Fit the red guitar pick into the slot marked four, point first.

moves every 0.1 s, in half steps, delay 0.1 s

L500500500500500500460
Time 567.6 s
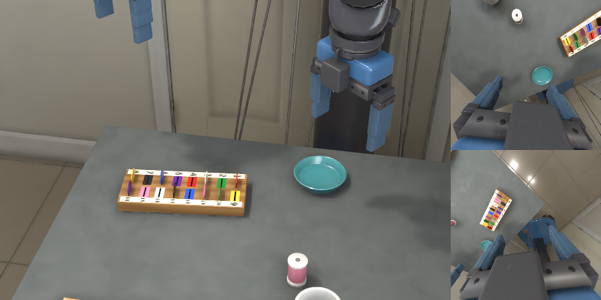C539 R457640494500600500435500576094e479607567 L538659452500600500435500576094e560626525

L487504506500490500460
L467510511500476500460
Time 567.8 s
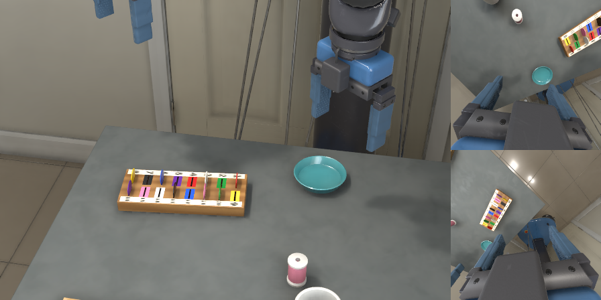C539 R457640494500600500435500576094e479607567 L538659452500600500435500576094e560626524

L445518518500470500500
L426528525500468500460
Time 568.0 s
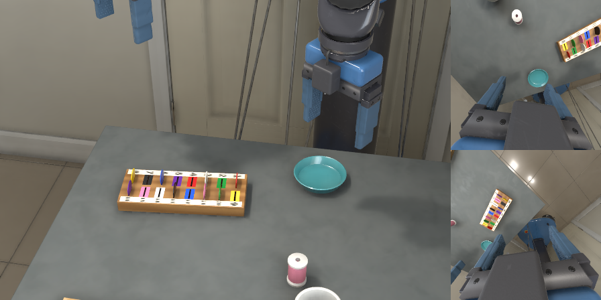C539 R457640494500600500435500576094e479607567 L533660453500600500427500568074e560626525

L416536528500466500460
L417542530501466502461
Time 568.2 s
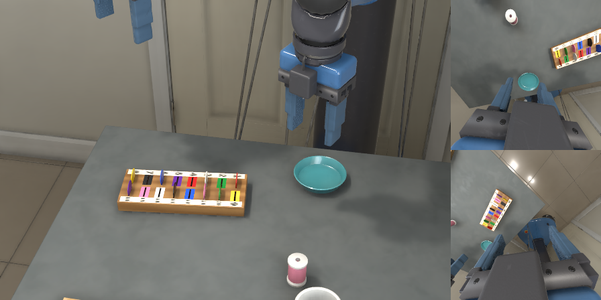C539 R457640494500600500435500576094e479607567 L525664456501600500419501559045e559626526

L421548528501466502500
L426554525501466502500
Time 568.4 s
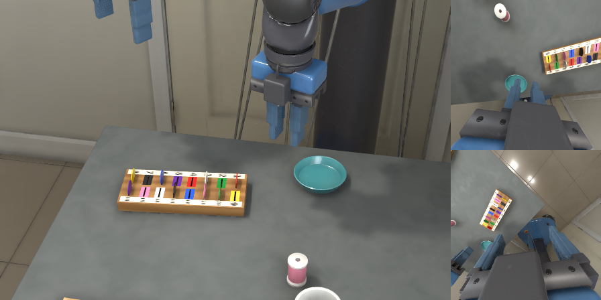C539 R457640494500600500435500576094e479607567 L513670460501600500410501545013e556626526

L433556521499466503500
L441558518498466501500
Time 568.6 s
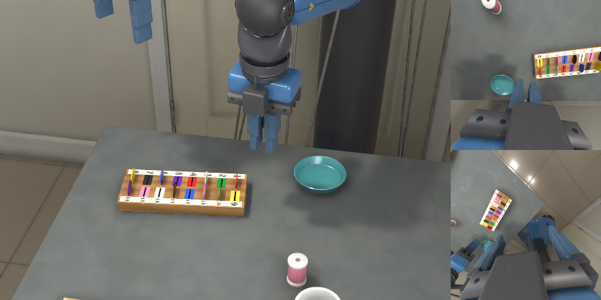C539 R457640494500600500435500576094e479607567 L508675462501600500407500536013e555625526

L456552513500466500500
L473542510501466502500
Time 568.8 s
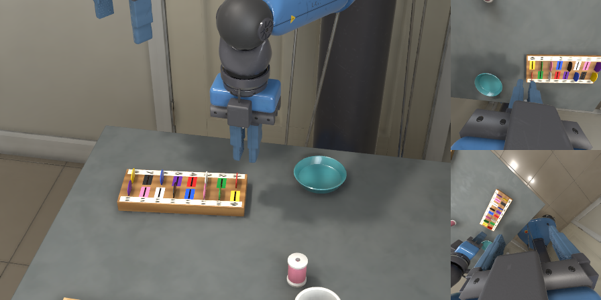C539 R457640494500600500435500576094e479607567 L502682464501600500403501523013e553625525

L486526504499476503500
hold
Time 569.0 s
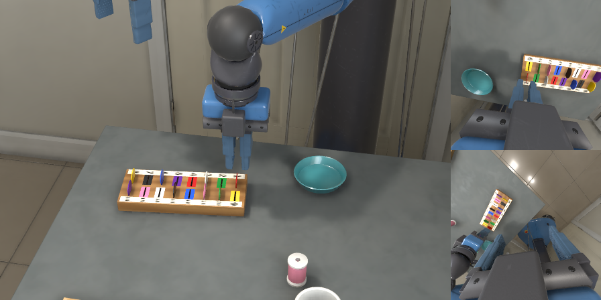C539 R457640494500600500435500576094e479607567 L499686465501600500401501511013e552625525

L500500500500498500500
L501498502500498500500
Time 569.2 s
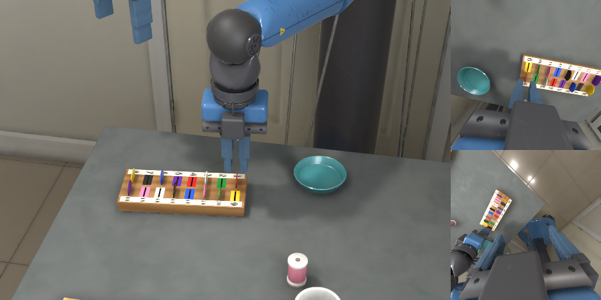C539 R457640494500600500435500576094e479607567 L499686465500600500400500509013e552625525

hold
L500500500
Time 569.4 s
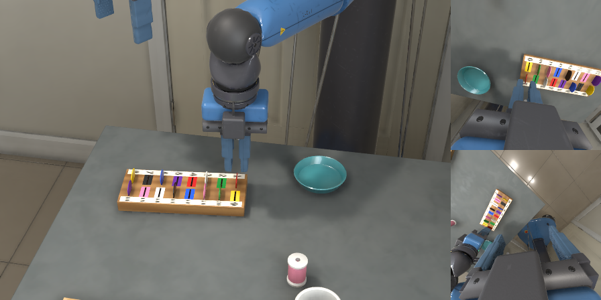C539 R457640494500600500435500576094e479607567 L499686465500600500400500508013e552625525

L500508500
L499518498
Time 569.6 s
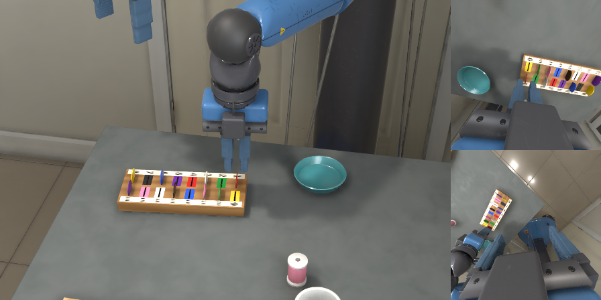C539 R457640494500600500435500576094e479607567 L499687465500600500400500508013e552625525

L499526498
L500528500
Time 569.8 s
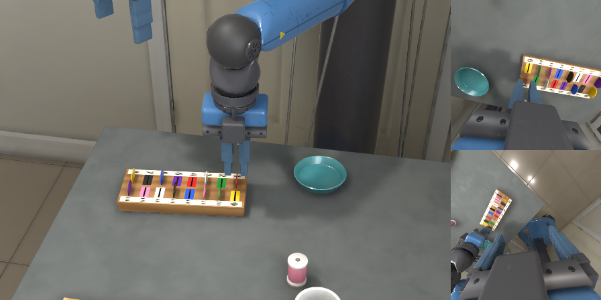C539 R457640494500600500435500576094e479607567 L499689465500600500400500508013e552625525

L501524502
L500518500
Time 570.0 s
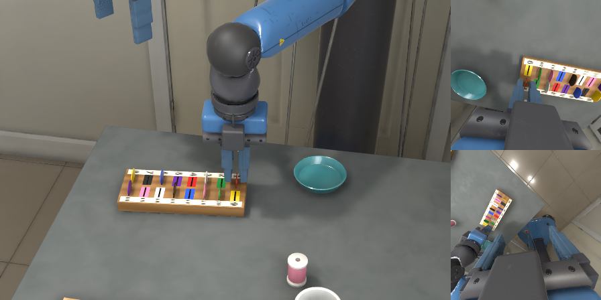C539 R457640494500600500435500576094e479607567 L499692465500600500400500508013e552625524

L500512500
hold
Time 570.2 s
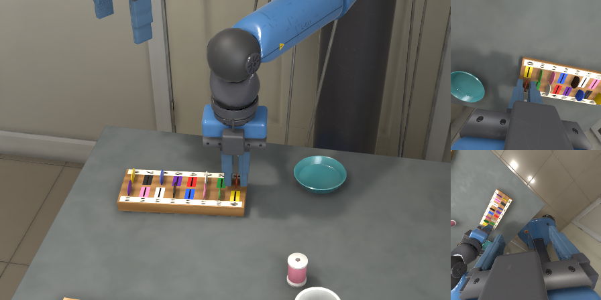C539 R457640494500600500435500576094e479607567 L499694465500600500400500508013e551625524

hold
L500498500500500500486
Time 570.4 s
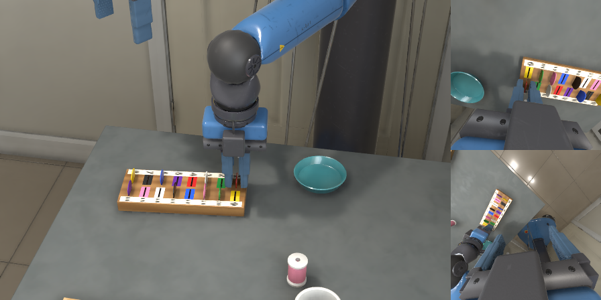C539 R457640494500600500435500576094e479607567 L499695465500600500400500508013e551625524

hold
hold
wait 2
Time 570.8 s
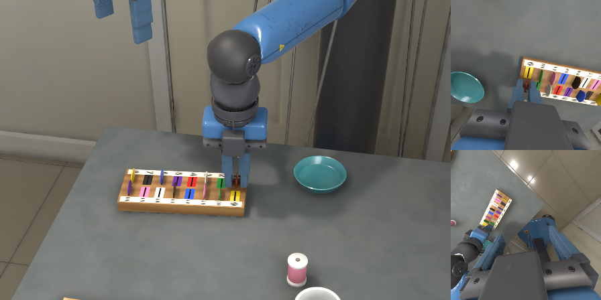C539 R457640494500600500435500576094e479607567 L499694465500600500400500508013e551625524

hold
hold
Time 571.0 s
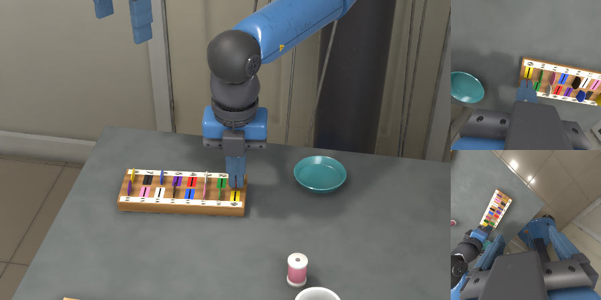C539 R457640494500600500435500576094e479607567 L499694465500600500400500508000e551625524

hold
L500486500
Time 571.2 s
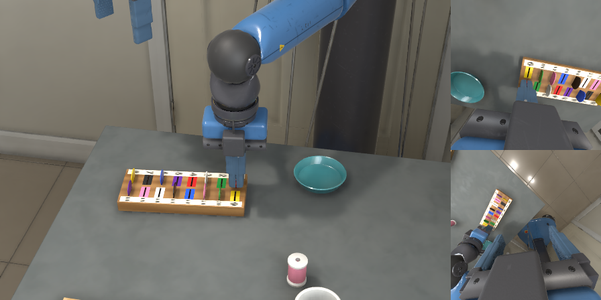C539 R457640494500600500435500576094e479607567 L499694465500600500400500508000e551625524

L498470501
L496458500
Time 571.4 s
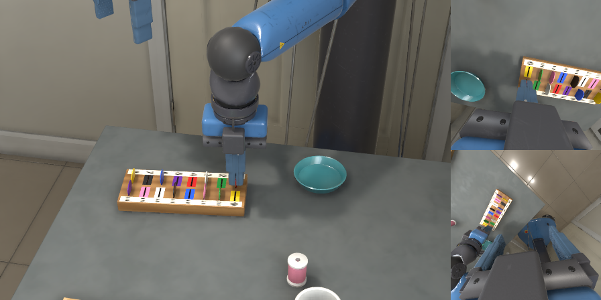C539 R457640494500600500435500576094e479607567 L499692465500600500400500508000e551625524

L489456502
L475466501
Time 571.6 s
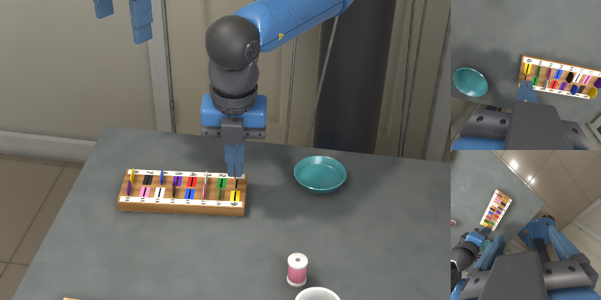C539 R457640494500600500435500576094e479607567 L498686465500600500400500508000e551625524

L460480504
L453492503
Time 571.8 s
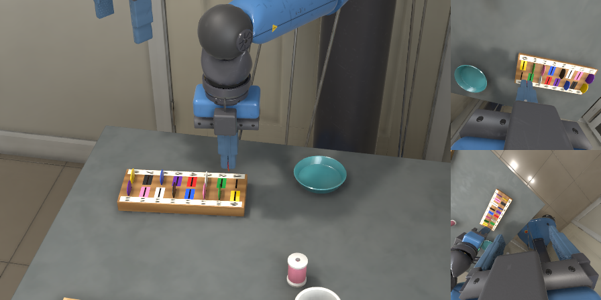C539 R457640494500600500435500576094e479607567 L494684465500600500400500508000e549624523

L453498503
L454506502
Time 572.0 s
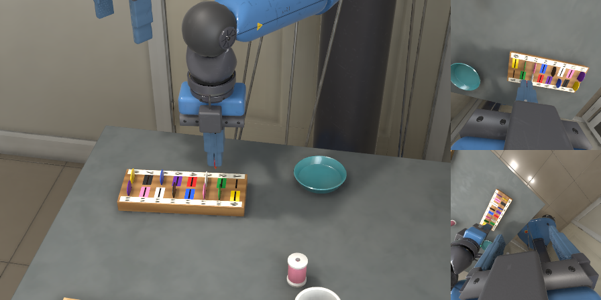C539 R457640494500600500435500576094e479607567 L490684466500600500400500508000e547624522

L455512504
L469522503
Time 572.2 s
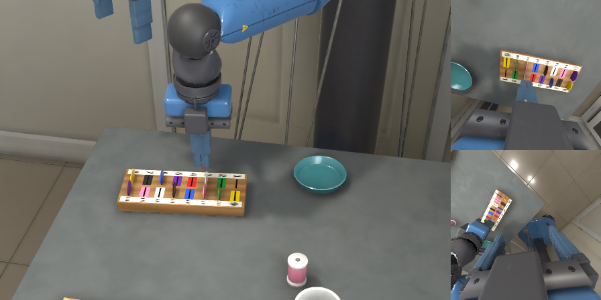C539 R457640494500600500435500576094e479607567 L484685466501600500400501508000e544622520

L485530502
L496520500
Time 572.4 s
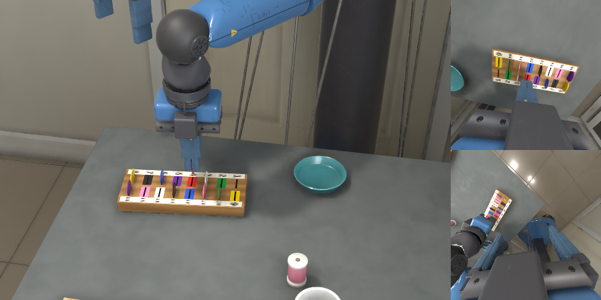C539 R457640494500600500435500576094e479607567 L481689466501600500400501508000e541621518

hold
L501500502
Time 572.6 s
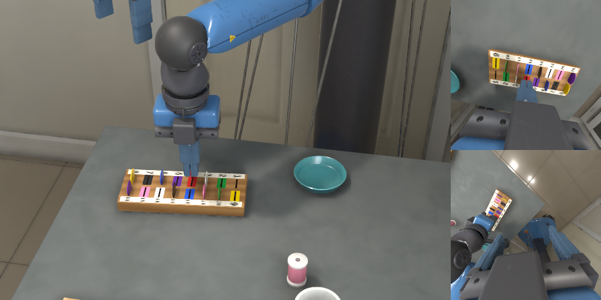C539 R457640494500600500435500576094e479607567 L481690466500600500400500508000e541621518

L501500502
hold
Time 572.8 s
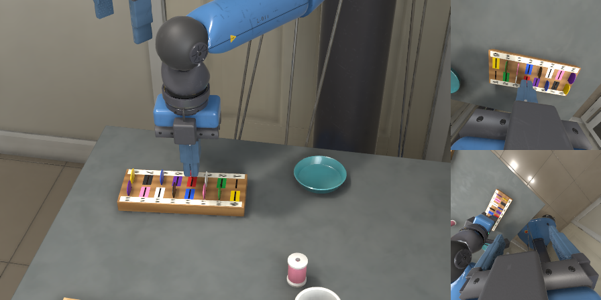C539 R457640494500600500435500576094e479607567 L481690466500600500400500508000e541621518

L500504500
L501508502
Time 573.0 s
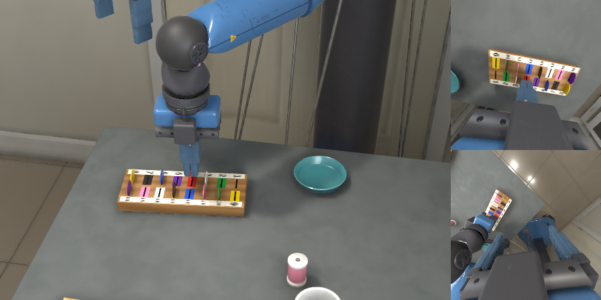C539 R457640494500600500435500576094e479607567 L481690466500600500400500508000e541621519

L501510502
L501508502
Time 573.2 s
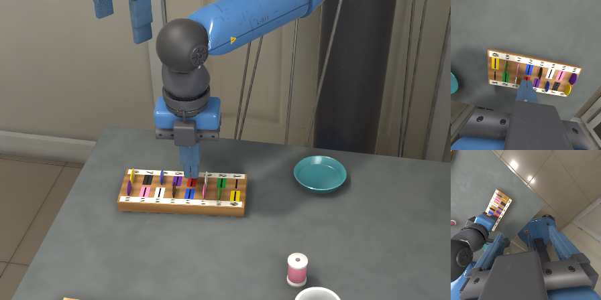C539 R457640494500600500435500576094e479607567 L481691467500600500400500508000e541621518

L498504501
L496504500
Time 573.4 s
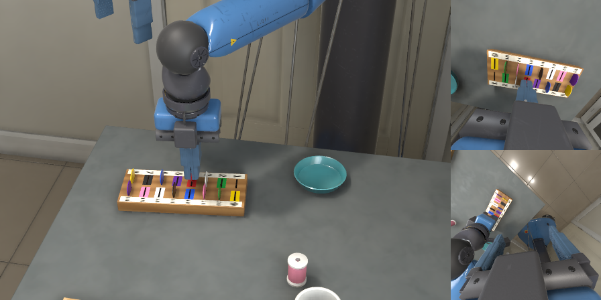C539 R457640494500600500435500576094e479607567 L481691467500600500400500508000e541621518

L494504501
L496502500
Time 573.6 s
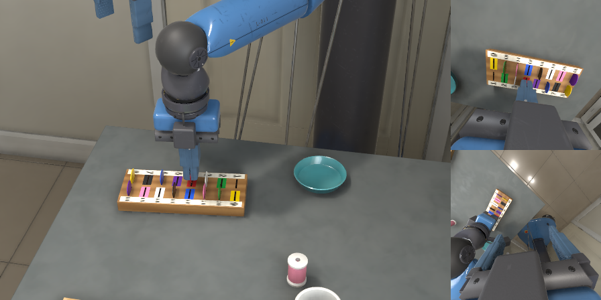C539 R457640494500600500435500576094e479607567 L481692467500600500400500508000e541621518

L497504499
L500508500
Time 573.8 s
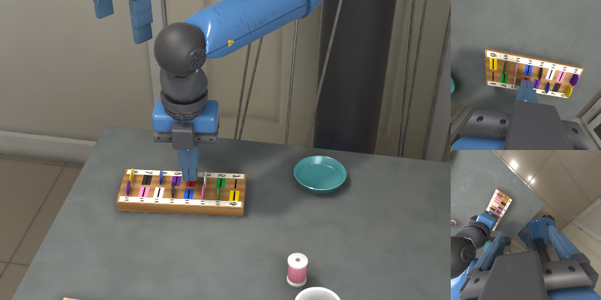C539 R457640494500600500435500576094e479607567 L480692467500600500400500508000e540621518

L500510500
L503510501
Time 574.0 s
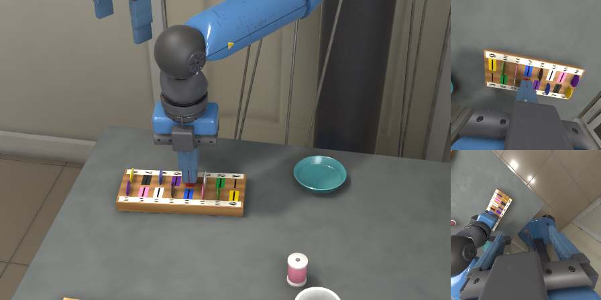C539 R457640494500600500435500576094e479607567 L480694467500600500400500508000e540621518

hold
hold
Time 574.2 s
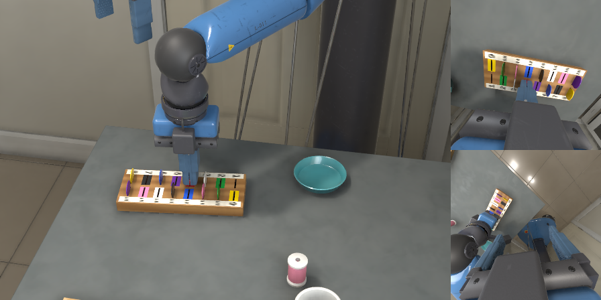C539 R457640494500600500435500576094e479607567 L481694467500600500400500508000e540621518

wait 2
L500500500500500500514
hold
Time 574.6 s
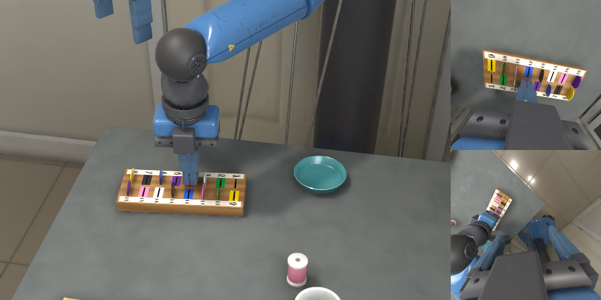C539 R457640494500600500435500576094e479607567 L481694467500600500400500508000e540621518

hold
hold
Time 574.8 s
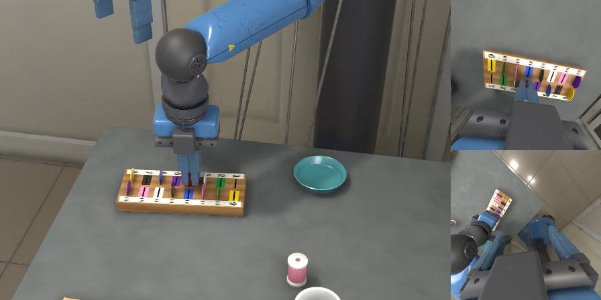C539 R457640494500600500435500576094e479607567 L481695467500600500400500508014e540621518

hold
hold
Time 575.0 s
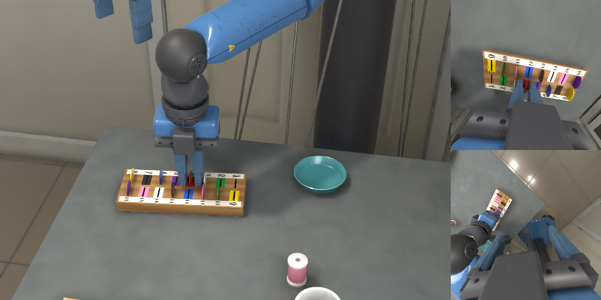C539 R457640494500600500435500576094e479607567 L481695467500600500400500508014e540621518

L500486500
L500464500
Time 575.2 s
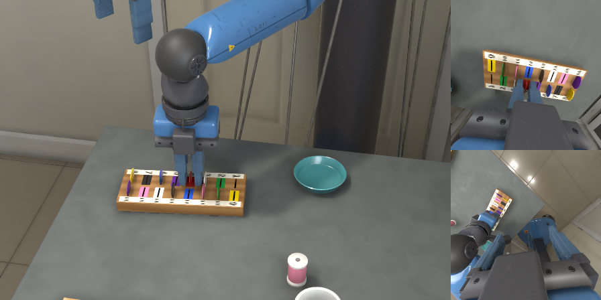C539 R457640494500600500435500576094e479607567 L481694467500600500400500508014e540621518

L505438497
L515414493
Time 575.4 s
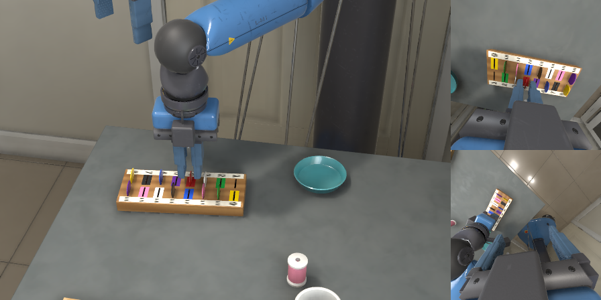C539 R457640494500600500435500576094e479607567 L481689466500600500400500508014e541621518

L525410487500500500531
L534422479
